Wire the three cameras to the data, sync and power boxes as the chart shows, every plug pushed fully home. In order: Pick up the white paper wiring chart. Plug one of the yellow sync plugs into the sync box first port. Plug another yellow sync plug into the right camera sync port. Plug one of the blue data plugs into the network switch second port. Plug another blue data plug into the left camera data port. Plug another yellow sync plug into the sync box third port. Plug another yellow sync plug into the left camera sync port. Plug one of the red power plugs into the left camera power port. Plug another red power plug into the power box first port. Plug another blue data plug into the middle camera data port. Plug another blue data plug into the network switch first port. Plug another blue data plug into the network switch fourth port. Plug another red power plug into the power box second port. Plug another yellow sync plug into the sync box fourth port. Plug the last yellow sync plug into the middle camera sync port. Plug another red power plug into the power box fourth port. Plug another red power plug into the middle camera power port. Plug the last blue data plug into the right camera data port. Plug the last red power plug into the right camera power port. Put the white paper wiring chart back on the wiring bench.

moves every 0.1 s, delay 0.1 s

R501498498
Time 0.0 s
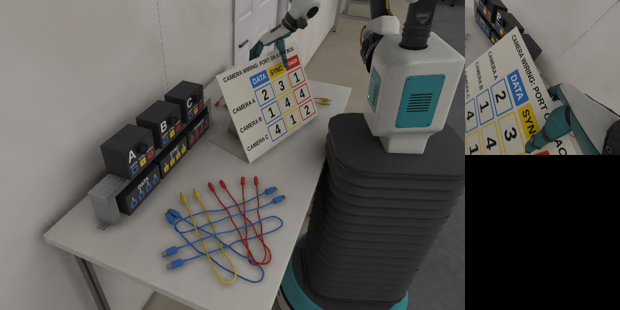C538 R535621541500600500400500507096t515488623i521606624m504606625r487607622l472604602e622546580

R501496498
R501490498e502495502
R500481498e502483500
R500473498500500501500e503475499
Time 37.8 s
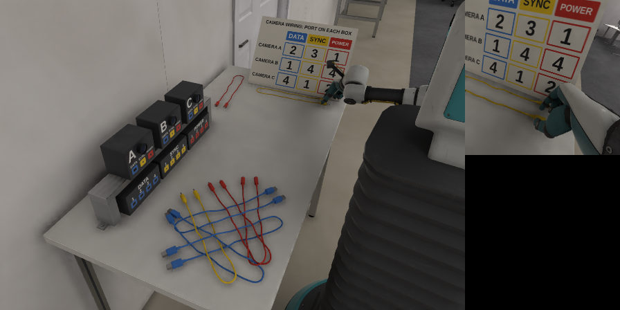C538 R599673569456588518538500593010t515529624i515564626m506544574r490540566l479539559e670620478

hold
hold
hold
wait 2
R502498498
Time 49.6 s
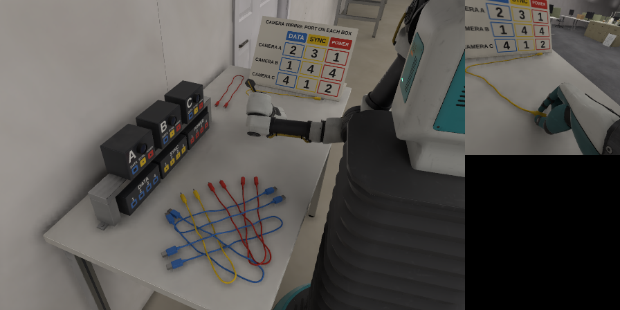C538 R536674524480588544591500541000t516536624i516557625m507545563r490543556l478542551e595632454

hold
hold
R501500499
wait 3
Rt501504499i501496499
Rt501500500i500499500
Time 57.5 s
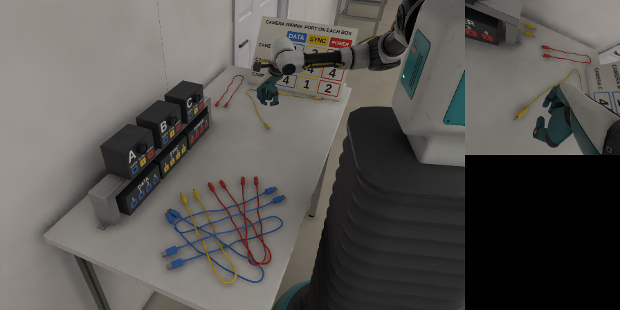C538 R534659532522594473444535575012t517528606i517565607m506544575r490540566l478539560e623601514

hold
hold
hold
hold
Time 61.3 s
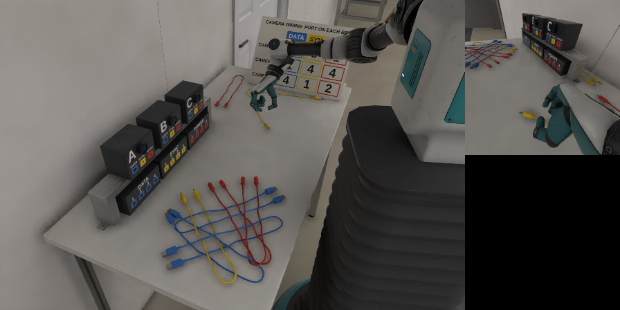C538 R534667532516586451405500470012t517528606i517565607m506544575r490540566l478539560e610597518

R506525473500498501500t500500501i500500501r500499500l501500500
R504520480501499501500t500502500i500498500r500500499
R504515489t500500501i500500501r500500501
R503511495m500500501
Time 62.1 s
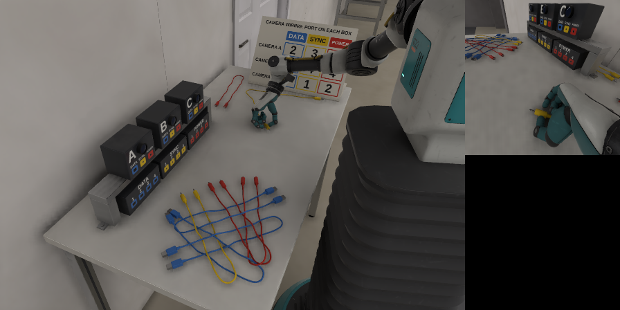C538 R535679524517586451405500468010t518530607i518565608m506544574r490540567l479539560e609605512

hold
R503499499
R503500499
hold
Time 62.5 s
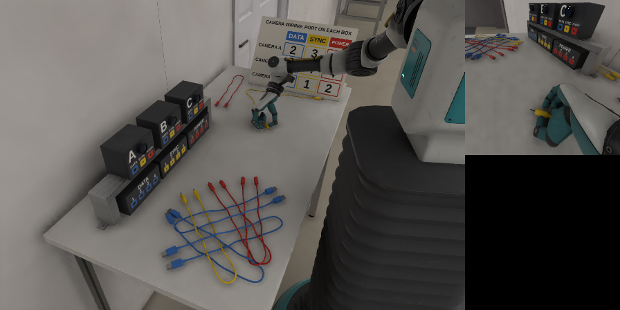C538 R535679524517586451405500467010t518530607i518565608m506544575r490540567l479539560e609605512

hold
Rt500505500i501495500
hold
Ri500495500
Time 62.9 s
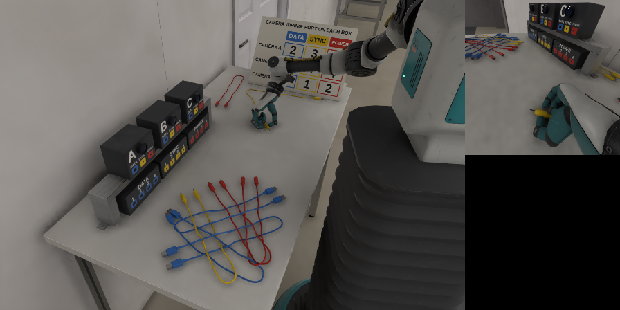C538 R535679524517586451405500467007t518532607i518562608m506544575r490540567l479539560e609605512

Ri500495500
Rt499498500i500497500
Rt499499499i500498499m500500499r500500499
Rt500502497i501497497m500500497r500500497l500500498
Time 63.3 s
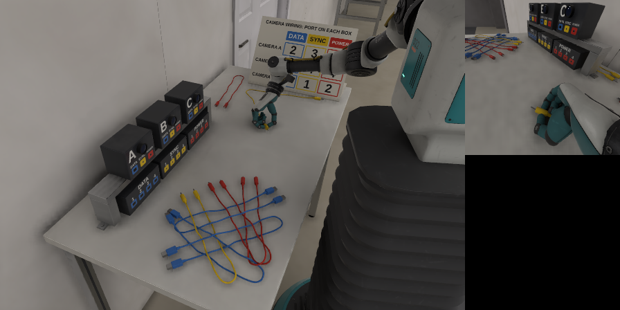C538 R535679524517586451405500467004t518533607i518558608m506544575r490540566l479539560e609605512

Rt500505497i501496497
Rt500504498m500500497r500500497l501500497
Rt500502500i500497500m500500497r500500497
Rt500501500i500498500m500500497r500500497l500500498
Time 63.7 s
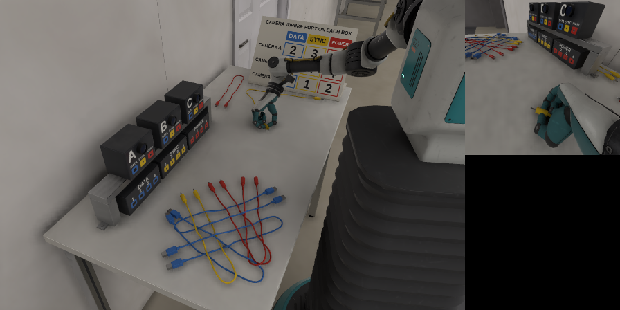C538 R535679524517586451405500467002t518534605i519558607m506544570r490540563l479540557e609605512

Rm500500497r500500497l500500498
Rt500502499i500497499m500500497r500501498l500500498
Rt500503499m500500497r500501498l500501498
Ri500496499m500500497r500501498l500501498
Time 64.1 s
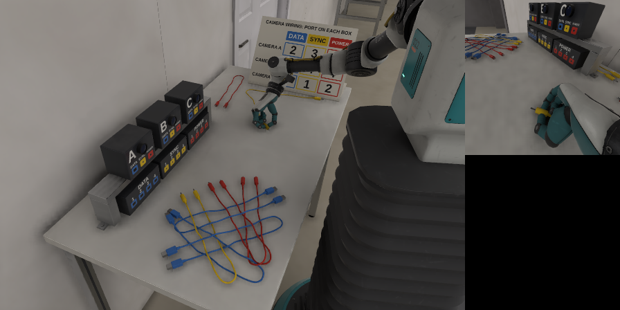C538 R535679524517586451405500467002t518534606i518558607m506544567r490540560l479540554e609605512

Rt501504498i501496498r500501498l500501498
R503497499t501507496i502493496m500501498
R503494498t501510495i502491495r500501498l500501499
R503487499t501506497i501494497l500501499
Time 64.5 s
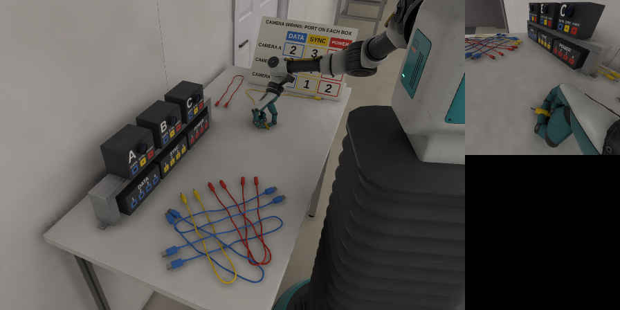C538 R535679524517586451405500468001t518535605i519557607m506545564r490541558l478541552e609605512

R502478499t500504499i500495499m500500499l500501499
R503472500501502498500r499501499
R504469501503504494500i500495498
R505472502506507490500
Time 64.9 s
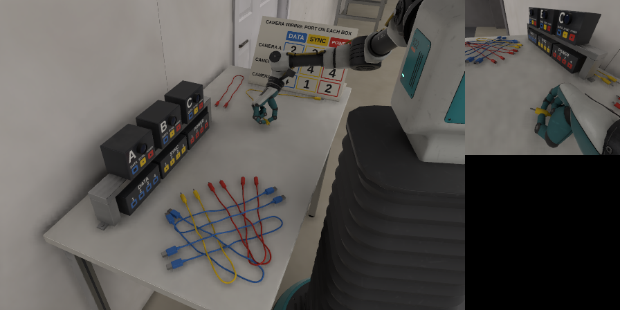C538 R535671524518586452405502469002t518534606i519557608m506545563r490542556l478542551e615598517

R505479502508510488500t501506498i501494497
R505487502508512487500t501507497i501493496
R506491502508513487500t501508496i501492495
R505492502508513487500t502509496i502491495
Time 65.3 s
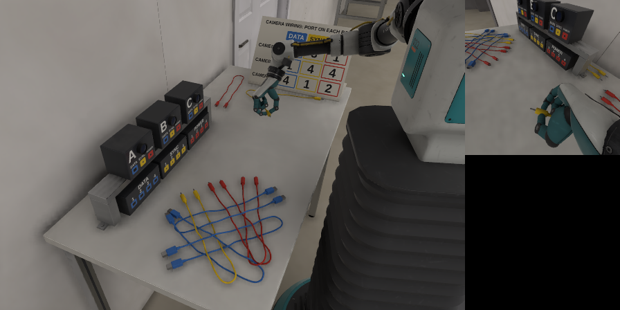C538 R536664525527586457404521483002t518534606i518557608m506545563r490543556l478542551e619591521

R506492501509514488500t501505497i501495497
R506493500509515489500t501504498i501496498
R506493500509516489500
R506493500509516490500t501505498i501494497
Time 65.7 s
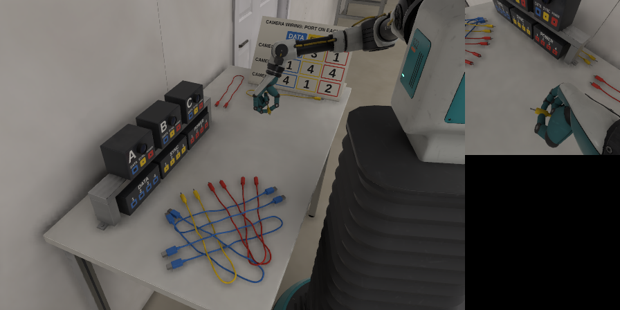C538 R537662526533586461408538504002t518534606i519557608m506545563r490543556l478542551e621588522

R506494500509517492500i501495497
R506495499509517493500
R505495499509518494500t501506498i501494497
R505494498509518495500t501504499i501495498
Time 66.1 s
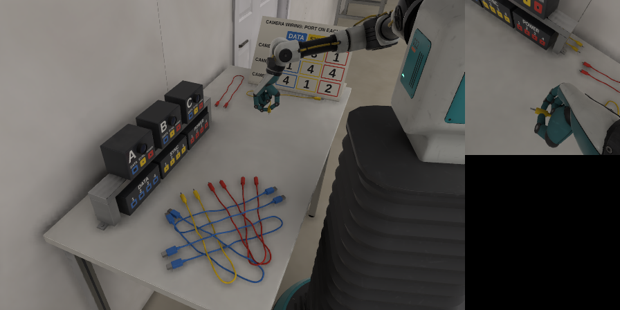C538 R537661526535586463416546529002t518534606i519557608m506545563r490543556l478542551e623589522

R505495498509518496500t501505498
R505496497509519496500t501506497i501494497
R505496497509519498500t501505498i501495497
R504496496509519499500
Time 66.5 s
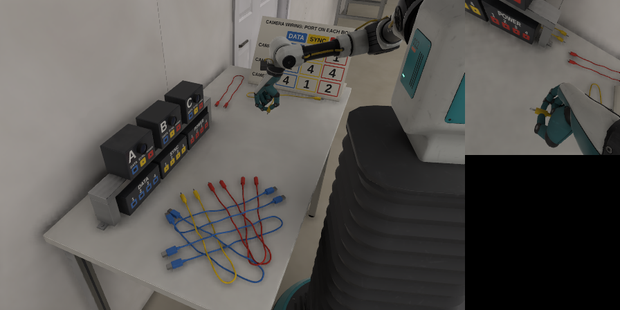C538 R537660525530589465432546557002t518534606i519557608m506545563r490543556l478542551e624593519

R504497496509519500500
R503498496508519501500i500495497
R503498496508518502500
R502498496507516502500
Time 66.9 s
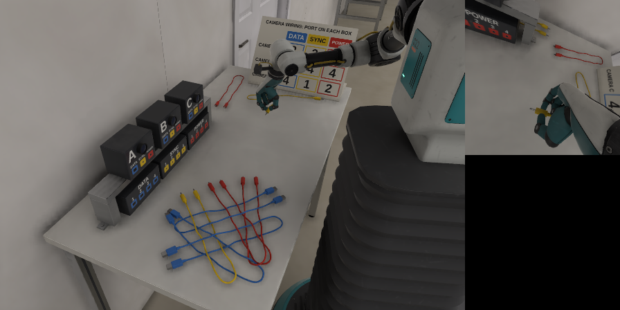C538 R537660523522592468446539575002t518534606i519557608m506545563r490543556l478542551e625601513

R502499496506514502500i501496498
R502499497504510502500
R503499499502506501500
hold
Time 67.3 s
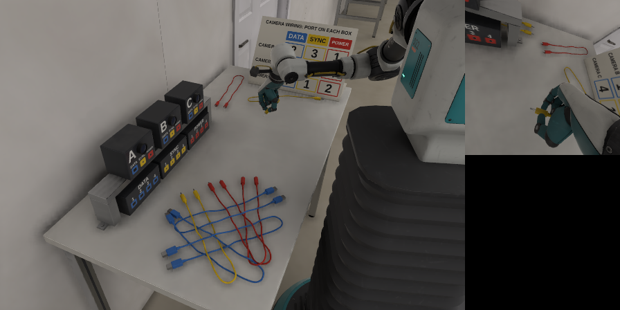C538 R536660522515595471459532585002t518534606i519557608m506545563r490543556l478542551e625608508

hold
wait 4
R503498501
hold
hold
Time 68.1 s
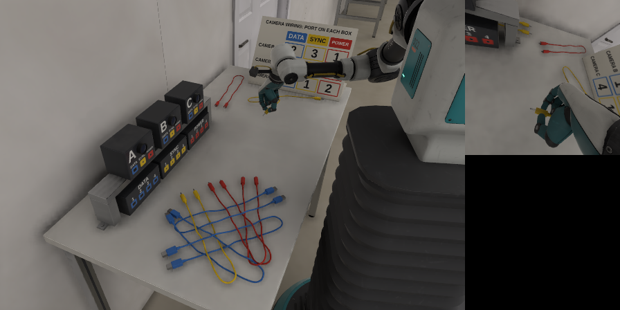C538 R536660522515595471460533586002t518534606i519557608m506545563r490543556l478542551e624608508

B500500503
B500500512
B499501526
B499501540
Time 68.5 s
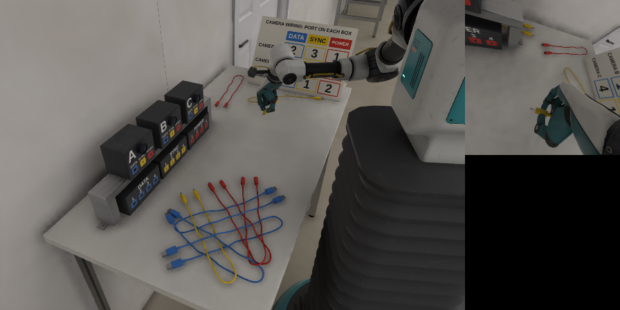C538 R532660519516595471457533584002t518534606i519557608m506545563r490543556l478542551e621608508

B499501552
B499502561
B498502569
B497502575
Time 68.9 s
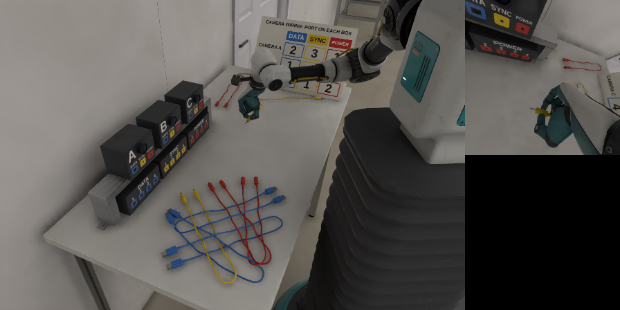C538 R511660501521595475441532574002t518534606i519557608m506545563r490543556l478542551e602608508

B497503578
B497503578
B497503576
R497500498 B498502571
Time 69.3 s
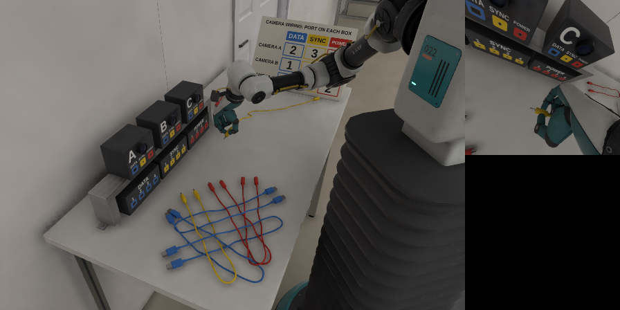C538 R496659480525595480428532561002t518534606i519557608m506545563r490543556l478542551e580610500

B499501564
B500500554
B500500541
B500500529
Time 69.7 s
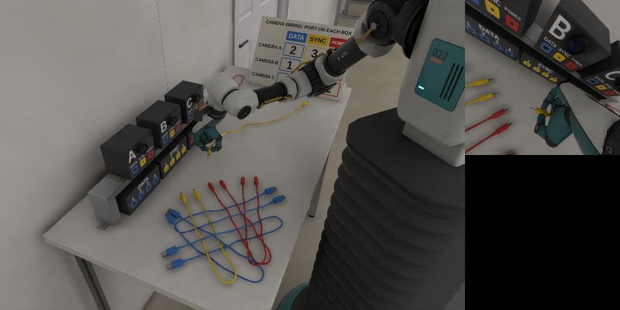C538 R484660458528595484419532548002t518534606i519557608m506545563r490543556l478542551e564612492

R502498499 B500500515
hold
hold
hold
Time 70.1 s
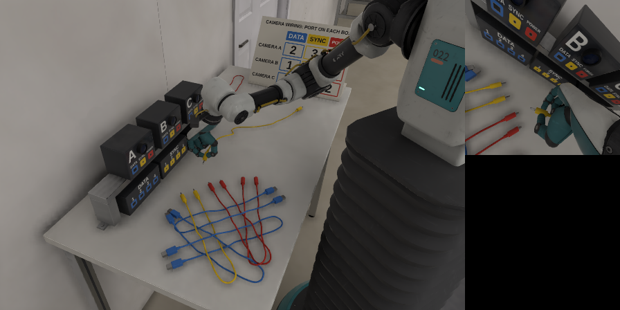C538 R483660456528595485418532547002t518534606i519557608m506545563r490543556l478542551e562612490

hold
hold
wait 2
R502498499501504502500
R502499498502509504500
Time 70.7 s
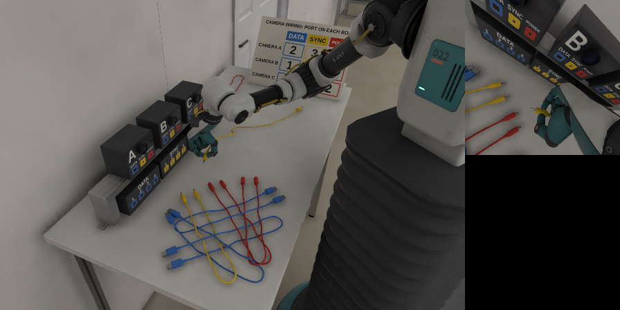C538 R483660456527595485418531548002t518534606i519557608m506545563r490543556l478542551e562612491

R503499496503514506500
R502499494503516506500
R502499494504518507500
R502500494504519507500i501494497
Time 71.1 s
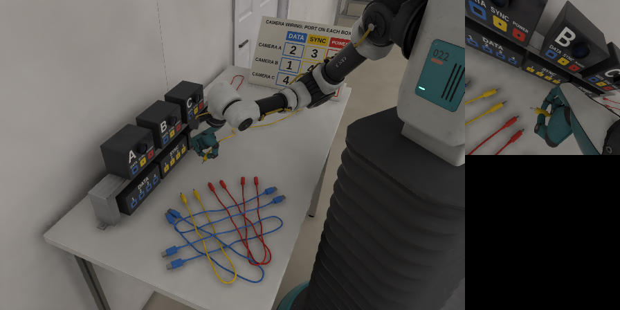C538 R484660455516597484428523566002t518534606i519557608m506545563r490543556l478542551e566619483

R502500494503519507500i501495497
R501500493502519506500t501504498
R501500493502519506500
R500500493502520507500
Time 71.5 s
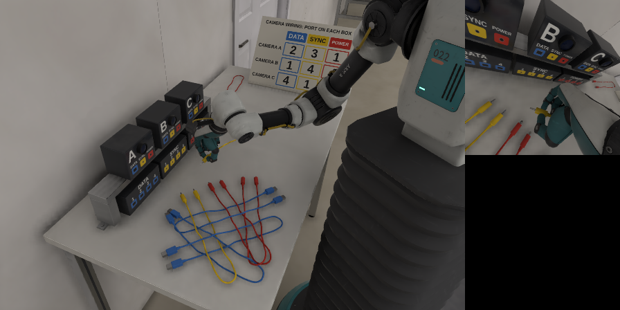C538 R483660453503599485446515583002t519534606i519557608m506545563r490543556l478542551e568626471

R500500493503520507500
R499500493503520507500
R499500493502519507500
R499501493502519508500
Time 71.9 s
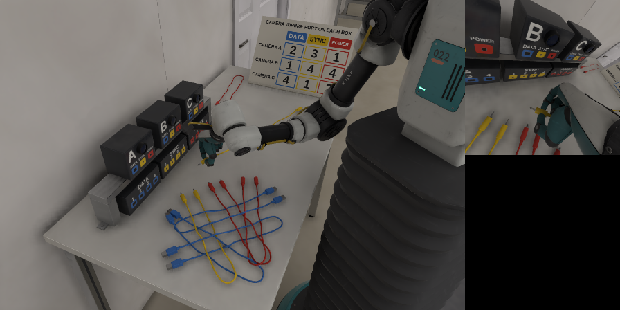C538 R483661450489599489470508595002t519534606i519557608m506545563r490543556l478542551e569630459

R499501493502519508500
R498501493502519508500
R497500493502519508500
R496501494503518508500
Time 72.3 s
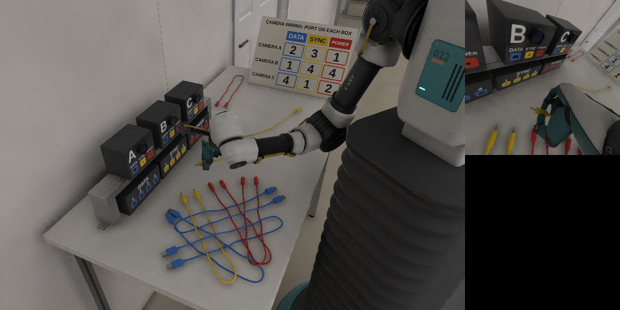C538 R481662448475597497498503600002t519534606i519557608m506545563r490543556l478542551e568632450

R495502494503518509500
R494503495502518509500
R492504496502518510500
R490506497502518510500
